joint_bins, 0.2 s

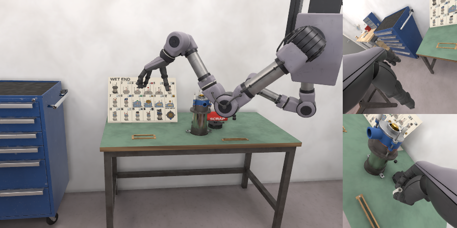R joints -14 10 126 -9 -80 32, 382 -350 193, 0 0 -100, 88 -47 0, 9, tips 15 35 125, 22 59 126, 5 58 126, -12 42 57, -28 40 51. L joints 39 3 105 3 -107 1, 590 285 412, 0 0 -100, -100 0 0, 96, tips 15 12 123, 26 -105 124, 5 -106 125, -16 -106 122, -40 -102 103. Torso joints 518. Base. Camera 32 1279 653, 41 -86 -30, -90 -44 4

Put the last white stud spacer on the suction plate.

159 119 127 122 99 118 0 128 128 128 128 126 128 128 128 128 128 129 127 128 128 128 128 128 128 128 128 128 255 128 128 128 128 128 128 128 128 128 128 128 128 128 128 128 128 128 128 128
